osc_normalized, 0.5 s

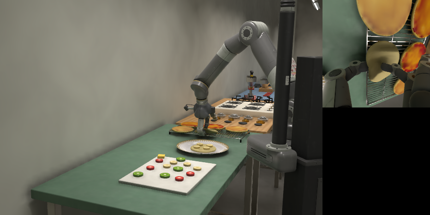R 612 157 38, 26 -22 -94, 72 -61 34, 25, tips 0 -27 158, 30 121 160, 0 22 160, -30 121 160. Base. Camera -1219 970 510, 94 -29 -17, -29 -96 1

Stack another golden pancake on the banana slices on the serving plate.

[0.016, -0.013, 0.002, 0.000, 0.000, 0.000, 0.84, 0.000, 0.011, -0.004, 0.000, 0.000, 0.000, 0.000, -0.028, 0.000, 0.000, 0.000, 0.000, 0.000, 0.000, 0.000]
